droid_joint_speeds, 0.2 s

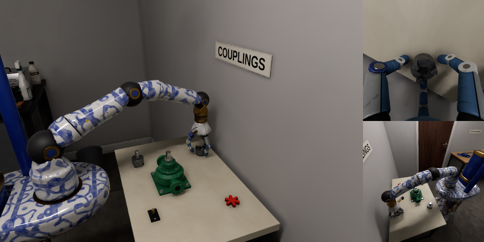R joints -23 66 -19 48 18 69 -92, 668 172 845, 0 -1 -100, -18 98 -1, 67, tips 0 -42 147, 36 21 146, -36 21 147. Torso joints 516. Base. Camera 268 -832 1482, 27 87 -41, 95 -31 -3

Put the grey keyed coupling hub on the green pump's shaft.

[0.00, 0.01, 0.00, -0.02, -0.01, 0.02, 0.01, 0.52, 0.000, 0.000, 0.000, 0.000, 0.000, 0.000, 0.000, 0.000, 0.000, 0.000, 0.000, 0.000, 0.00]
